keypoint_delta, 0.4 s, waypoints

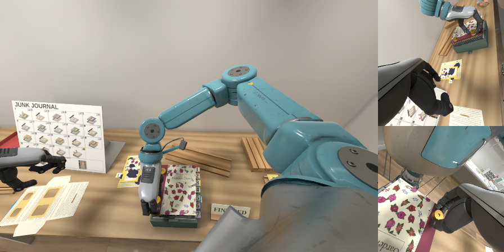R -99 441 171, 1 100 0, -14 0 -99, 23, tips 14 28 124, 24 65 125, 6 65 125. L -398 356 193, 0 100 0, -73 0 -69, 20, tips 17 -22 106, 17 -71 108, 6 -43 74. Base. Head -43 40. Camera 558, 0 64 76, 100 0 0

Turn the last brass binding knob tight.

R499500499462500493538500508t500500500i500500500m500500500 L500500501497499496504499502t500500500i500500500m500500500 B500500500 E500500
